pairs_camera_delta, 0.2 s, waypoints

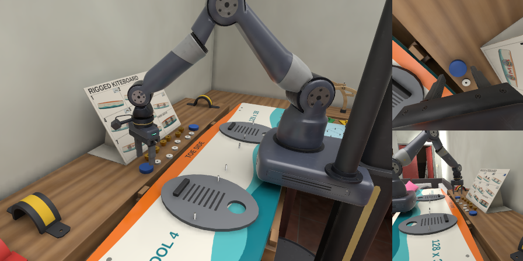R -173 91 808, -3 91 41, -71 -31 63, 63. Base. Camera 477, 3 -91 -42

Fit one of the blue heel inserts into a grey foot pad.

position x=+0 y=+5 z=+2 rotation rx=+0.1 ry=+0.1 rz=+0.0 | base forward=+0 left=+0 turn_left=+0.0
